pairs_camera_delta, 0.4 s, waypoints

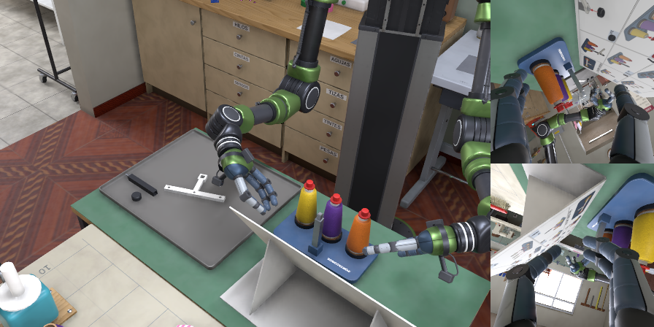R 46 97 1147, 58 81 -9, 42 -20 88, 32, tips 0 -25 145, 12 24 147, -12 24 147. L 312 188 1078, -71 26 65, -69 -9 -71, 126, tips 0 75 145, 12 -74 147, -12 -74 147. Base. Camera 1787, 0 -77 -63

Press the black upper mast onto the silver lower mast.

R: position x=-164 y=+16 z=+86 rotation rx=+17.6 ry=-2.2 rz=+19.1 grip=+1 thumb thumb_x=+0 thumb_y=+0 thumb_z=+0 index index_x=+0 index_y=-1 index_z=+0 middle middle_x=+0 middle_y=+0 middle_z=+0 | L: position x=+0 y=+0 z=+0 | base forward=+0 left=+0 turn_left=+0.0
